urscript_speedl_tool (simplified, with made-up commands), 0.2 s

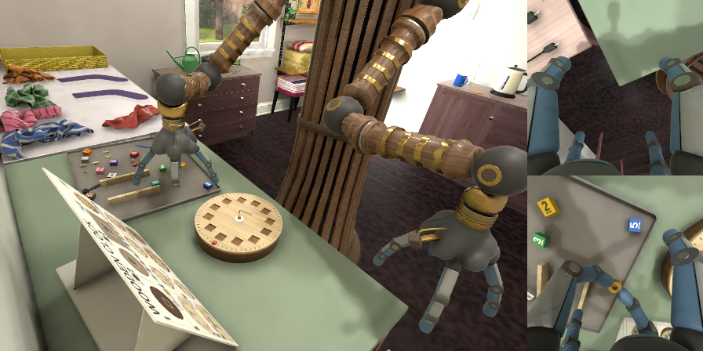R -212 535 759, 0 100 0, 20 0 -98, 17, tips 0 -18 162, 116 0 177, 0 19 162, -116 0 176. L 411 496 407, 0 100 0, -87 0 50, 195, tips 0 110 179, 110 0 179, 0 -110 179, -110 0 179. Base. Camera 603, 6 54 84, 99 -10 0

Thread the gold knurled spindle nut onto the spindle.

right: speedl(in_tool([0.097, 0.101, -0.096, 0.01, 0.00, -1.71]), a=5)
right: rq_move(251)
right: set_thumb([0.000, 0.000, 0.000])
right: set_index([0.000, 0.000, 0.000])
right: set_middle([0.000, 0.000, 0.000])
right: set_ring([0.000, 0.000, 0.000])
left: speedl(in_tool([0.000, 0.000, 0.000, 0.00, 0.00, 0.00]), a=5)
left: rq_move(0)
left: set_thumb([0.000, 0.000, 0.000])
left: set_index([0.000, 0.000, 0.000])
left: set_middle([0.000, 0.000, 0.000])
left: set_ring([0.000, 0.000, 0.000])
set_base([0.000, 0.000, 0.00])
